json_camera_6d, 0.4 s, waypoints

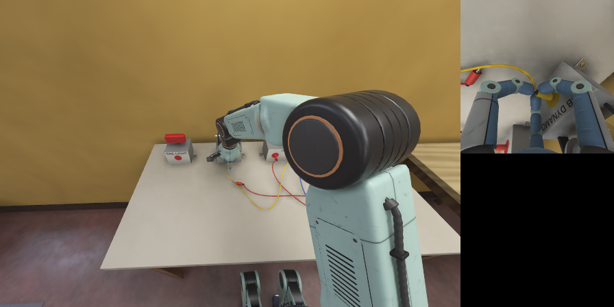R -5 41 711, -2 53 85, -6 -85 52, 9, tips 0 -13 131, 11 5 132, -12 4 132. Base. Head -2 46. Camera 582, 0 -69 -72
{"arm": {"position": [-0.005, 0.041, 0.711], "rotation": [-0.998, 0.043, -0.050, -0.063, -0.850, 0.523], "gripper": 0.009, "thumb": [0.000, -0.013, 0.131], "index": [0.011, 0.005, 0.132], "middle": [-0.012, 0.004, 0.132]}, "base": [0.000, 0.000, 0.000], "head": [-0.041, 0.811]}

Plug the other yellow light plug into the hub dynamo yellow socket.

{"arm": {"position": [-0.006, 0.033, 0.718], "rotation": [-0.998, 0.042, -0.051, -0.062, -0.851, 0.521], "gripper": 0.000, "thumb": [0.000, -0.005, 0.125], "index": [-0.003, -0.002, 0.122], "middle": [0.002, -0.002, 0.122]}, "base": [0.000, 0.000, 0.000], "head": [-0.041, 0.809]}
